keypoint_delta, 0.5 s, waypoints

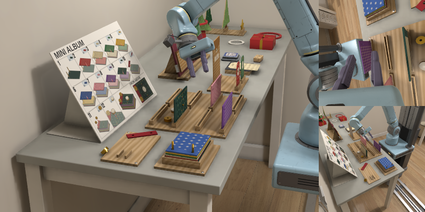R 95 517 1537, 16 72 -68, -84 46 29, 34. Camera 683, -1 38 93, 100 2 0

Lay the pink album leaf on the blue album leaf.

R581509612437544526426504531
